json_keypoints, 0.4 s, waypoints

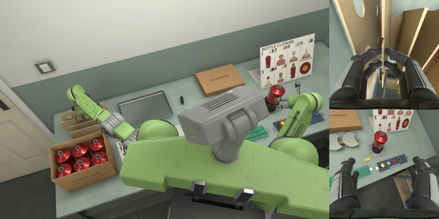R 553 -374 360, 64 -14 -75, 13 -95 29, 126, tips 18 -74 147, 18 74 147, -18 74 147, -18 -74 147. L 403 770 175, 4 22 -97, -87 -48 -14, 2, tips 18 8 147, 18 -10 147, -18 -11 147, -18 7 147. Base. Camera -234 78 1297, 56 16 -82, 19 -98 -6
{"right": {"points": [475.6, -357.0, 450.1, 543.4, -304.5, 338.9, 562.3, -443.1, 380.9], "thumb": [18.4, -73.8, 146.7], "index": [18.4, 73.7, 146.7], "middle": [-18.4, 73.7, 146.7], "ring": [-18.4, -73.7, 146.7]}, "left": {"points": [398.0, 743.7, 291.9, 393.3, 764.9, 173.4, 412.0, 775.2, 176.5], "thumb": [18.1, 7.7, 146.9], "index": [18.4, -9.9, 147.0], "middle": [-18.4, -10.7, 147.3], "ring": [-18.4, 7.0, 146.7]}, "base": [0.0, 0.0, 0.000]}

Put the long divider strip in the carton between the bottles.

{"right": {"points": [475.5, -357.0, 450.2, 543.3, -304.5, 339.0, 562.2, -443.1, 381.0], "index": [18.4, 73.6, 146.7], "middle": [-18.4, 73.6, 146.7]}, "left": {"points": [397.8, 744.5, 300.1, 393.8, 766.1, 181.7, 411.1, 775.6, 184.6], "thumb": [18.3, -9.1, 139.1], "index": [18.4, 11.6, 136.9], "middle": [-18.4, 12.2, 136.1], "ring": [-18.4, -9.7, 137.5]}, "base": [0.0, 0.1, 0.000]}
